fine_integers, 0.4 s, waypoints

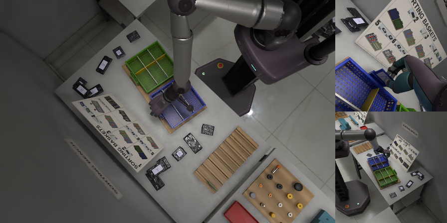R 566 26 868, 14 -14 -98, 95 29 9, 7, tips 16 35 124, 24 58 125, 7 56 126, -10 43 56, -22 42 51. Base. Camera 607 217 1972, -7 -15 -99, -89 45 0
56606,2564,86840,17672,23581,-451,686,1576,3523,12418,2387,5814,12519,700,5605,12573,-993,4266,5621,-2194,4208,5070,0,0,0

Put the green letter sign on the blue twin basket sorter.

56607,2561,86882,17669,23573,-438,2480,1478,2673,12420,2389,6664,12521,654,6730,12474,-981,4054,6353,-2103,4002,5705,0,-12,1
